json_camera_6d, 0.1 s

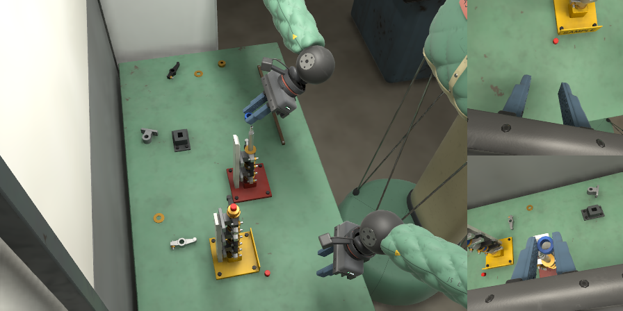R 41 -102 1191, -71 51 49, -19 -81 56, 22. L 208 249 1099, -42 47 78, 15 -81 57, 40. Base. Camera 1981, 0 -58 -82
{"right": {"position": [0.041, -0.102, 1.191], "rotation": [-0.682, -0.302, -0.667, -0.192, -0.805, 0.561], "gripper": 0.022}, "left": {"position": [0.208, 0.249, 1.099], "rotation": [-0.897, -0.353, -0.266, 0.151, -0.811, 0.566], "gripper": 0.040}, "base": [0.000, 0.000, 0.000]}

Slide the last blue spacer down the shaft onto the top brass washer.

{"right": {"position": [0.047, -0.090, 1.186], "rotation": [-0.681, -0.304, -0.666, -0.194, -0.803, 0.564], "gripper": 0.015}, "left": {"position": [0.208, 0.249, 1.099], "rotation": [-0.897, -0.353, -0.266, 0.151, -0.810, 0.566], "gripper": 0.040}, "base": [0.000, 0.000, 0.000]}
